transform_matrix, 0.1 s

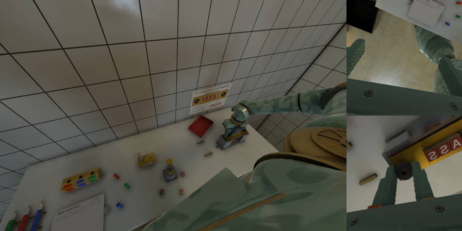R 280 -546 904, 1 0 -100, -45 -89 0, 24. L 339 459 1449, 0 0 -100, 0 -100 0, 110. Base. Head -31 45. Camera 101 -40 1487, 60 -37 -71, -52 -85 0
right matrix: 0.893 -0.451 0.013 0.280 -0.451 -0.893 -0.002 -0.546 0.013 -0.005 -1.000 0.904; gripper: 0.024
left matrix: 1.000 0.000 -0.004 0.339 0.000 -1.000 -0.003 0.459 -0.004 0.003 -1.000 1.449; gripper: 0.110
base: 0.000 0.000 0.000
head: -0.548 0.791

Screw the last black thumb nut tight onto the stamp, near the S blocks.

right matrix: 0.672 -0.741 0.005 0.279 -0.741 -0.672 0.000 -0.547 0.004 -0.003 -1.000 0.893; gripper: 0.000
left matrix: 1.000 0.000 -0.005 0.341 0.000 -1.000 -0.001 0.457 -0.005 0.001 -1.000 1.450
